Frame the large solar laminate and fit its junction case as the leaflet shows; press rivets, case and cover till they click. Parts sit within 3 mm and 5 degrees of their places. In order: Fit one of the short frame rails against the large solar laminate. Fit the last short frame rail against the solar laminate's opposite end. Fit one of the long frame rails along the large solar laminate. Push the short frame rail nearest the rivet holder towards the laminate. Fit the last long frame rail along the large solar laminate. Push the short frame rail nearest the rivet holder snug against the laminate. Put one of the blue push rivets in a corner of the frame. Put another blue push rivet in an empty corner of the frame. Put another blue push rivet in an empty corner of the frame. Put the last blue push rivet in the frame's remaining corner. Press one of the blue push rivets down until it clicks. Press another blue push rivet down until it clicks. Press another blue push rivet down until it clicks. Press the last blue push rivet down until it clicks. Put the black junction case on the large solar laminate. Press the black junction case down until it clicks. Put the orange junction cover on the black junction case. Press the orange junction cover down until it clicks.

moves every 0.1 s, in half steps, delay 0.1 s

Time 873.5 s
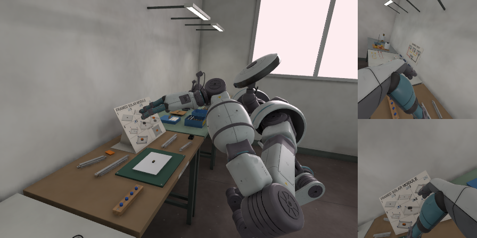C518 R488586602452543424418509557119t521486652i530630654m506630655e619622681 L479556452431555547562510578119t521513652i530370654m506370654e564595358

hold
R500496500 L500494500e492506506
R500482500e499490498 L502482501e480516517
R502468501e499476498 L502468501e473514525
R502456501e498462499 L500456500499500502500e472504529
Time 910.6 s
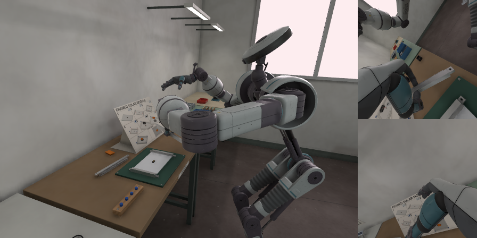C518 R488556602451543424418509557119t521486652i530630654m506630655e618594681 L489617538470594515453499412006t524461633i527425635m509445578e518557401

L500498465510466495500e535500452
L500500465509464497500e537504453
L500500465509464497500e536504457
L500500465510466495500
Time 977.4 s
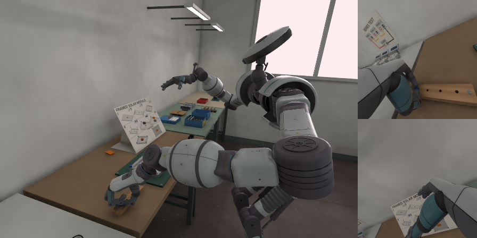C518 R488556602451543424418509557119t521486652i530630654m506630655e618594681 L450641410491600497597510521000t524455633i527424636m509446592e574559354

L500492500m500500496
L500480500t500497499m500500496
L500468500i500504499m500500496
L501464502t500496498m500500496e503482497
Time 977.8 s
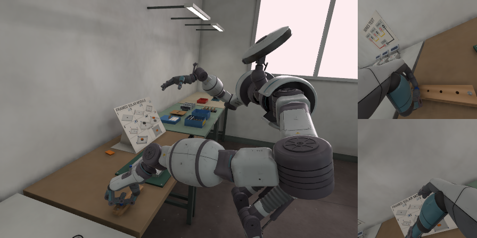C518 R488556602451543424418509557119t521486652i530630654m506630655e618594681 L450639410491600497597509521000t524456633i527426635m509446588e575558354

L508466515498500506500m500500496
L517470528496500513500
L528474544494500521500i501504498m500500496
L536478559492500525500
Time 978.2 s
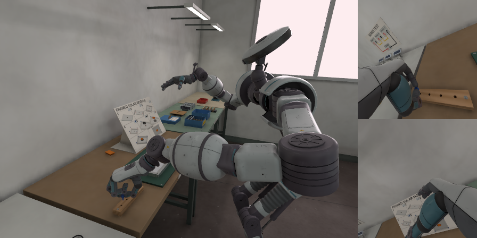C518 R488556602451543424418509557119t521486652i530630654m506630655e618594681 L451632413486599496597515521000t524455633i527427635m509446583e577556353

L543484573495502524500
L543488580497502518500m500498498
L546494583499500510500e481514509
L547498587503500503500e471512512
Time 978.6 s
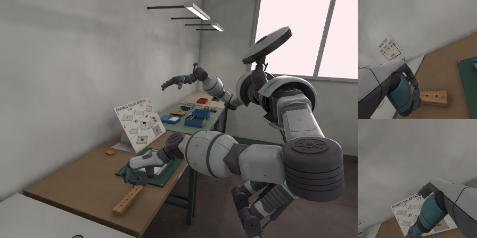C518 R488556602451543424418509557119t521486652i530630654m506630655e618594681 L458628425471595493593530520000t524455633i527427635m509446580e578559353

L543502584505500497500e464512516
L541504579505502491500e456508522
L537502572503502482500
L530502566503500476500
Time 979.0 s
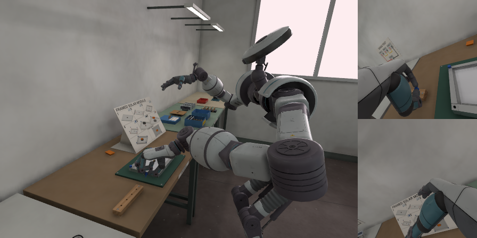C518 R488556602451543424418509557119t521486652i530630654m506630655e618594681 L469627446470595495593531520000t524455633i527427635m509444578e571561356

L526504560505500470500
L522504553504500468500
L516504543502500471500
L513508533503500476500e462492522
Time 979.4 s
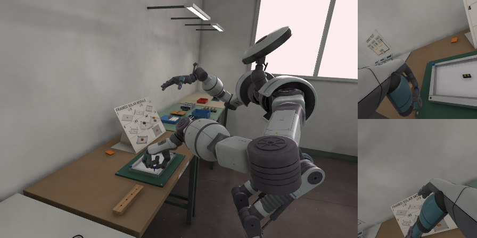C518 R488556602451543424418509557119t521486652i530630654m506630655e618594681 L476628459489599498597511521000t524455633i527427635m509444578e560562362

L509516519503500484500
L505520506
L502516499
hold
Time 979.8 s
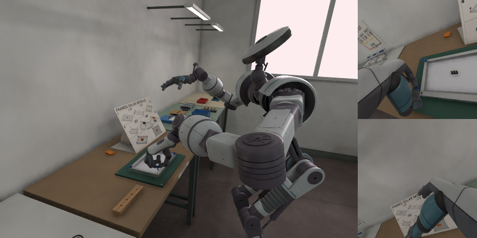C518 R488556602451543424418509557119t521486652i530630654m506630655e618594681 L479631464501600499598499521000t524455633i527427635m509444578e554562365

hold
hold
L498510501501500498500
L496518501501500496500
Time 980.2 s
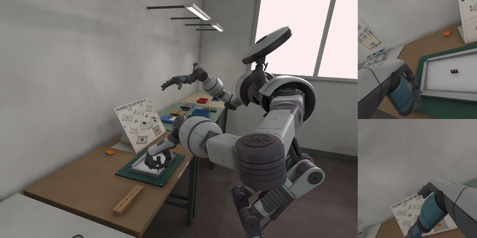C518 R488556602451543424418509557119t521486652i530630654m506630655e618594681 L479632464501600499598499521000t524455633i527427635m509444578e555562365

L496522499
L500518500
L502512501
hold
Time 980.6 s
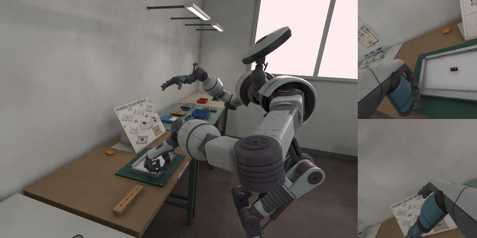C518 R488556602451543424418509557119t521486652i530630654m506630655e618594681 L478636464503600500598497521000t524455633i527427635m509444578e554564366

hold
hold
L500506500
L500512500
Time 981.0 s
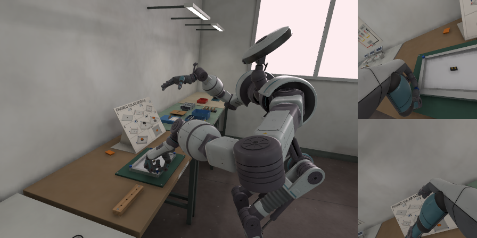C518 R488556602451543424418509557119t521486652i530630654m506630655e618594681 L478637464503600500598497521000t524455633i527427635m509444578e554564366

L500510500
hold
hold
Lt501497499i500503499
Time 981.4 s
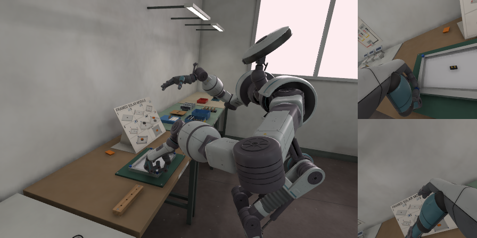C518 R488556602451543424418509557119t521486652i530630654m506630655e618594681 L479638464503600500598497521000t524455632i527427635m509444578e554565366

Lt500499500i500501500
Lt500501500i500499500
hold
Lt500501500i500499500
Lt500502500i500499500
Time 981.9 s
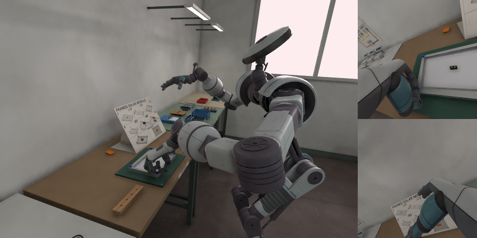C518 R488556602451543424418509557119t521486652i530630654m506630655e618594681 L479638464503600500598497521001t523456632i527426635m509444578e554565366

Lt500504500i500497500
Lt500506500i499495500
Lm500501504
Lm500502508
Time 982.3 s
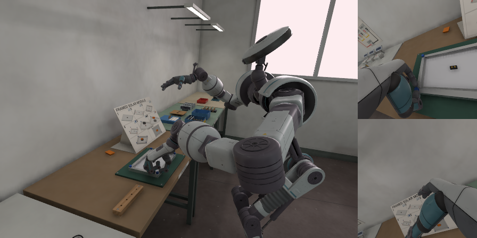C518 R488556602451543424418509557119t521486652i530630654m506630655e618594681 L479638464503600500598497521005t523459632i527424635m509444578e554565366

L498498499t501501501m500502509
L498490499m500501509
L496482501m499500506
L484486497m499499504
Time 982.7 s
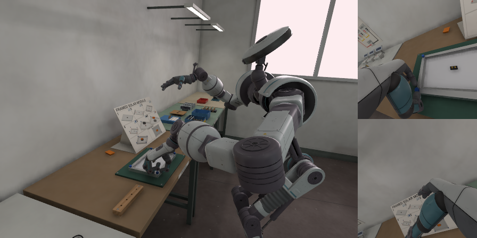C518 R488556602451543424418509557119t521486652i530630654m506630655e618594681 L478637464503600500598497521009t524463633i526420635m509447588e554565366

L476498497e490492505
L482514499
L493528502m500500501
L501532502
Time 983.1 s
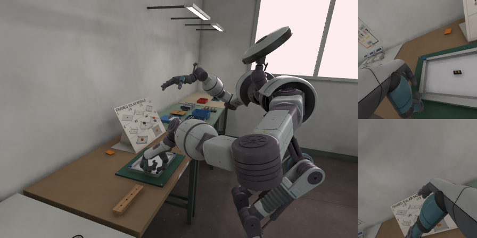C518 R488556602451543424418509557119t521486652i530630654m506630655e618594681 L475637463503600500598497521009t524463633i526420635m508446592e553564367

L502538501
L498536499
Lt502502506
L497534497t502503507
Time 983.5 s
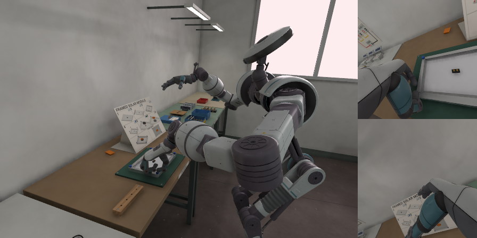C518 R489555602451543424418509557119t521486652i530630654m506630655e618594681 L475638464503600500598497521008t523461628i526420635m508446593e552565367

Lt503503508
Lt503504508
Lt503504509
Lt504504509
hold
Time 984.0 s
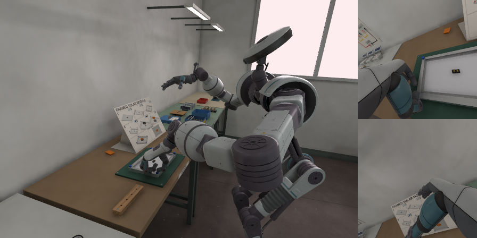C518 R489556602451543424418509557119t521486652i530630654m506630655e618594681 L475638464503600501598497520008t523461630i526420635m508446593e552565367

L499536498t504505510
Lt505505509
Lt505506509
hold
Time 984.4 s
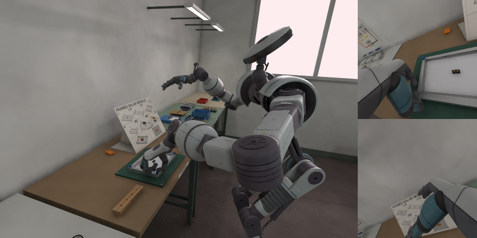C518 R489555602451543424418509557119t521486652i530630654m506630655e618594681 L475638464503600501598497521007t523461631i526420635m508446593e553565367

L499530498t505507509
L497516497
L494496498t505508508
L494476500e499484498
L478466510499500510500t503506503e488484507
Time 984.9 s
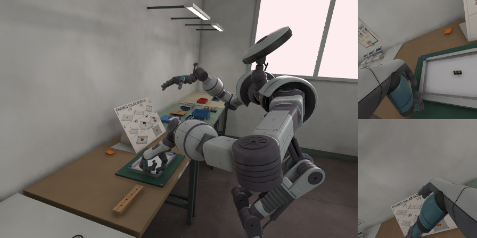C518 R488556602451543424418509557119t521486652i530630654m506630655e618594681 L474636463503600500598497521009t526463636i526420635m508446593e553564367

L450466520498500520500t498499497e476498516
L427480528499500523500t496496495e465508527
L414490530501500519500t496495495e455510537
L409500531500500508500t498497497e447508544
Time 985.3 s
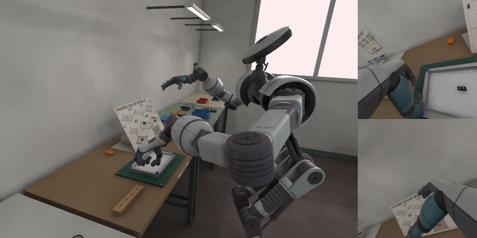C518 R488555602451543424418509557119t521486652i530630654m506630655e618594681 L464629467492600500598508521012t526466637i526420635m508446593e548563370

L410508529499500496500e440504553
L419510528499500489500e441500555
L430512523500500487500e449500551
L452518515499500489500
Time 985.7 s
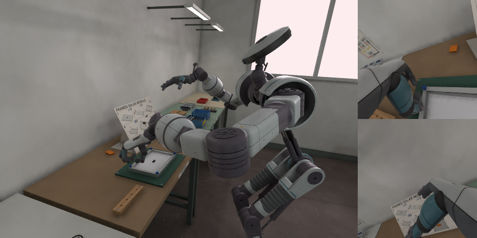C518 R488556602451543424419509557119t521486652i530630654m506630655e618594681 L445631474494600499598506521009t524463634i526420635m508446593e536564381

L477528506
L495532503
L501534502502500501500
L503532503
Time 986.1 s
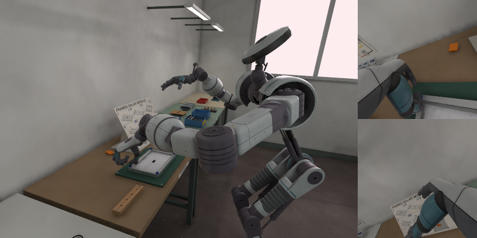C518 R488556602451543424418509557119t521486652i530630654m506630655e618594681 L439636476499600499598501521009t524463634i526420636m508446593e531566386

L502538501
L500540500t501502502
hold
hold
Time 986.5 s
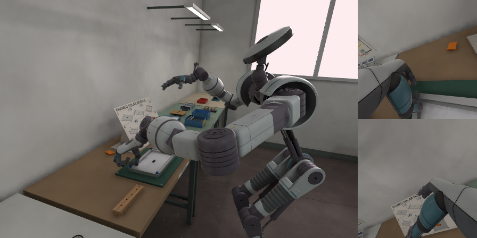C518 R489555602451543424418509557119t521486652i530630654m506630655e618594681 L439638477499600500598501521007t522460629i526420636m508446593e531568387

Lt503504506
Lt503504507
L497524497t504505508e497500503
L495508496
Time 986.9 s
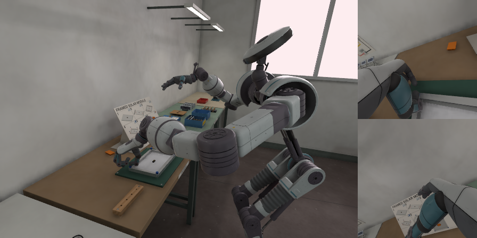C518 R489555602451543424418509557119t521486652i530630654m506630655e618594681 L439638477499600500598501521007t522460628i526420636m508446593e531568386

L496488499t504506509
L501468502499500504500t503506507
L510458516500500515500
L519466535502500528500t499498498e506500494
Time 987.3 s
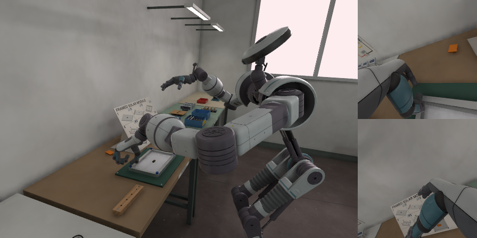C518 R488556602452543424418509557119t521486652i530630654m506630655e618594681 L439633477498600500598503521013t526467638i526420636m508446593e531565386

L527480548505500533500t498496496e504514499
L529486555507500533500t498496496e503524503
L529492563506500529500e493528517
L530494574506500523500e480528532
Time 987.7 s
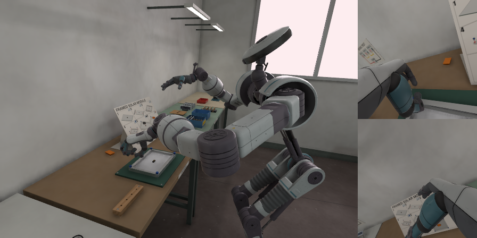C518 R488556602451543424418509557119t521486652i530630654m506630655e618594681 L444628487474597503595525521010t525463634i526420636m508446593e532568385

L533498583504500514500t500500499e470528545
L533500591505500504500e462524557
L532504593504500495500e456516564
L528508586500500485500e454510568
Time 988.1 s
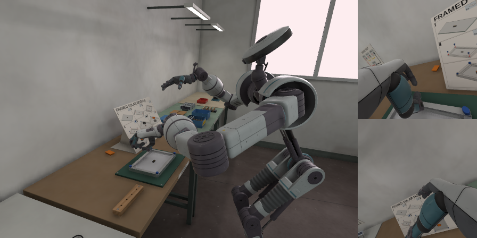C518 R488556602451543424418509557119t521486652i530630654m506630655e618594681 L449627504466594507592532522009t524463633i526420636m508446593e526573395

L523510576496500478500e456504570
L518512566492500470500e458496571
L514514557491500468500e463494568
L510512549492500470500e469494562
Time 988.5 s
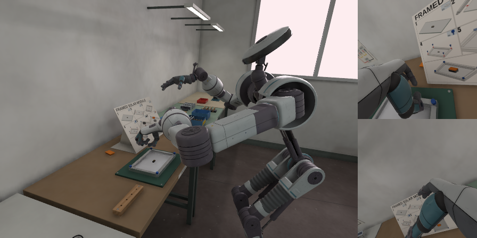C518 R488556602451543424418509557119t521486652i530630654m506630655e618594681 L456630522484599504596515522010t524463633i526420636m508446593e516574410

L508516536494500477500
L504524520496500486500
L503530509498500493500
L501534504
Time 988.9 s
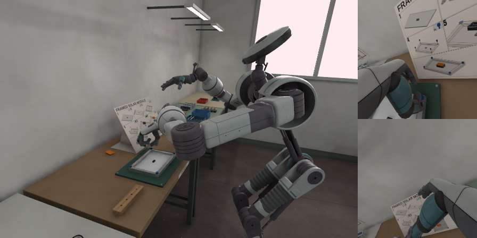C518 R488556602451543424418509557119t521486652i530630654m506630655e618594681 L458634528499600499598501522010t524463633i526420636m508446593e512575421

L501534502
L501536502t500500501
L500538500e501510502
L498536499e502508501
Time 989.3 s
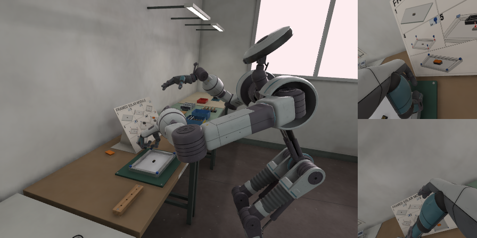C518 R489555602451543424418509557119t521486652i530630654m506630655e618594681 L459638529499600500598501521007t523461629i526420636m508446593e512578422

Lt502503505
Lt502503506
Lt503504507
L495526496498500501500t503505508
L495512494t504505509
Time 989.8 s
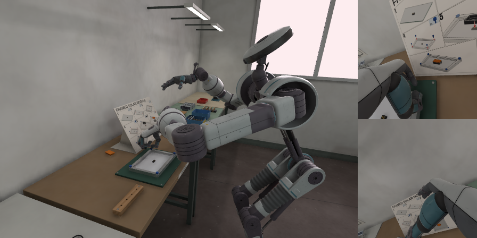C518 R489555602451543424418509557119t521486652i530630654m506630655e618594681 L459638530500600500598500521007t522460628i526420636m508446593e512577422

L497494495t504505509
L499474496t503506508
L521462492502500507500e503482482
L554464481504500516500t499501500e514488460
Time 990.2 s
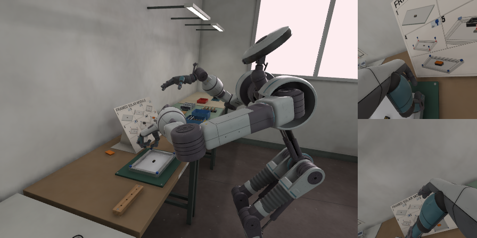C518 R488556602452543424418509557119t521486652i530630654m506630655e618594681 L458635529500600500598500521011t526465637i526420636m508446593e512576421

L580478470505500518500t498497496e523502451
L591490467505500512500t498496495e525510451
L591500467e522508461
L586508472498500493500e518510474
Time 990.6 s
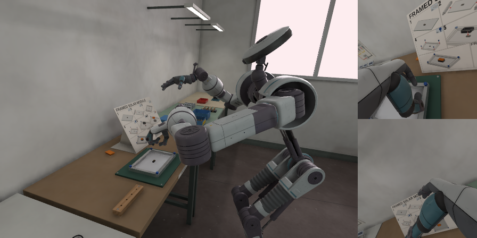C518 R488556602451543424418509557119t521486652i530630654m506630655e618594681 L471629524490599503597510521011t525464636i526420636m508446593e516575411

L577512475494500486500e512506483
L565514480493500483500
L544518484493500488500
L521526492496500493500
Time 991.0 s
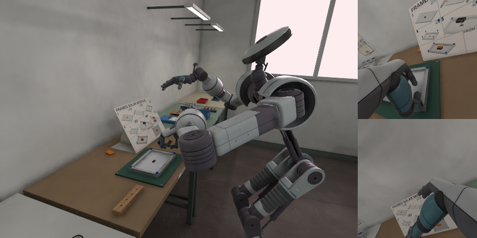C518 R488556602451543424418509557119t521486652i530630654m506630655e618594681 L490631518495600501598504521009t524463634i526420636m508446593e519577407

L507534498
L502534501
L501532502e502510501
L502538501
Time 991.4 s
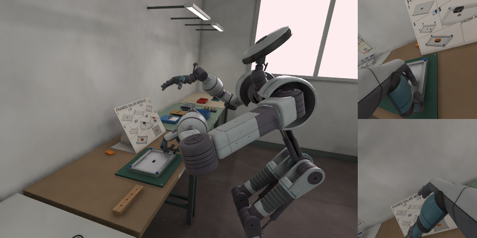C518 R488556602451543424418509557119t521486652i530630654m506630655e618594681 L493637517498600499598502521009t524462632i526420636m508446593e520581407

L500538500t501502503
L496536499t501504506
Lt502505507
Lt502506509
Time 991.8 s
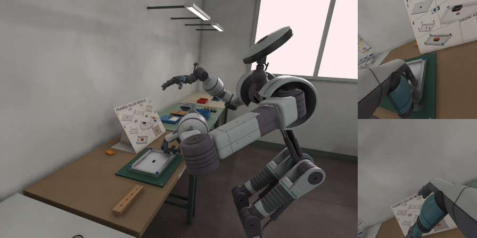C518 R489555602451543424418509557119t521486652i530630654m506630655e618594681 L494638517499600500598501521006t523459627i526420636m508446593e520581407

Lt503507509
L497528497t503507510
L495520496t503508511
L495510496t503509511
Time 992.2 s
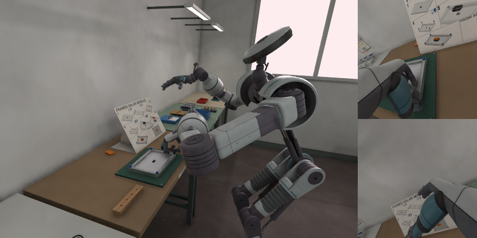C518 R489555602451543424418509557119t521486652i530630654m506630655e618594681 L494638517499600500598501521006t523460628i526420636m508446593e520581407

L497498497t503509509
L499492498t503509507e498490501
L501488498t502509505e496488501
L500488500t501507503
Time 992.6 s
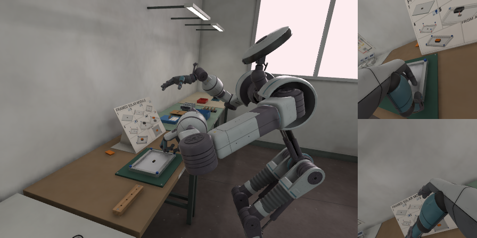C518 R488556602451543424418509557119t521486652i530630654m506630655e618594681 L493636517499600499598501521010t526463637i526420636m508446593e520579407

L500494500t499502500
Lt498495495
Lt498493494
hold
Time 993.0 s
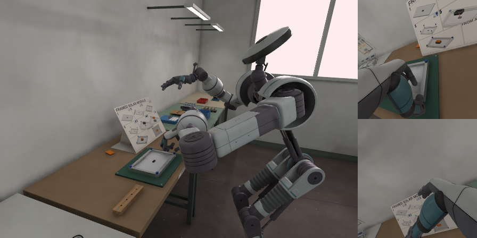C518 R488556602451543424418509557119t521486652i530630654m506630655e618594681 L493634517499600499598501521016t526470639i526420636m508446593e519578407

L501494502t499502498i499496500
L503484505502500501500t500507499i499492499
L509478517504502507500t500511500i499490500
L519482535506506514500i499492500
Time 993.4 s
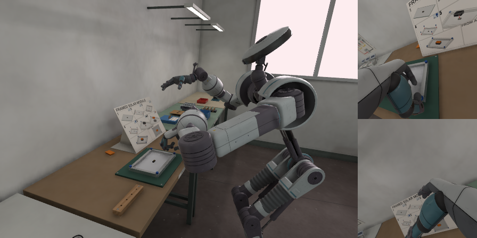C518 R488556602451543424418509557119t521486652i530630654m506630655e618594681 L493632517498600500598502521015t524467633i525416635m508446593e519578407

L526484552511510520500t500505500e486508531
L531482564514512523500e485512542
L535482571514512523500e482516553
L537486578513512521500e477516562
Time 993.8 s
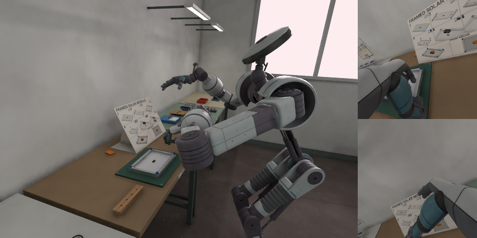C518 R488556602451543424418509557119t521486652i530630654m506630655e618594681 L497629526487599506598512516027t524475633i525409635m508446593e516580413

L536490582510514516500e475514568
L537494586507516511500e477516577
L538498589505516506500e478516581
L538498589504514501500e481512584
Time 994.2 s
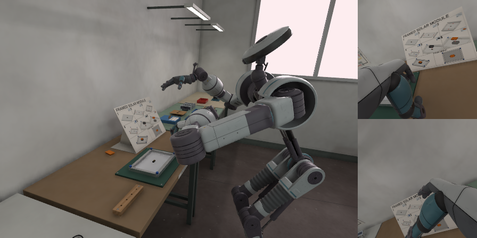C518 R488556602451543424418509557119t521486652i530630654m506630655e618594681 L505625543475595516597524508028t524475633i525408635m508446593e511583428

L535500590502514499500e483510585
L535504590499516496500e487510586
L535510590496516493500e491512585
L535514590495516488500e493510584
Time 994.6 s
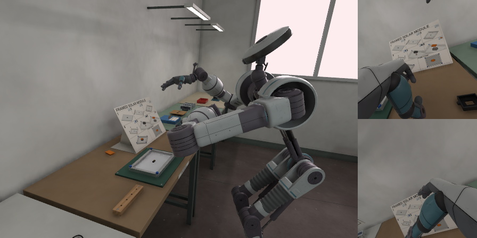C518 R488556602451543424418509557119t521486652i530630654m506630655e618594681 L514626566477595520597524496028t524475633i525408635m508446593e507586448

L533520590493516483500e498510583
L530524586487516479500e502512582
L525524577487514479500e505510573
L523526563489512482500e507510561
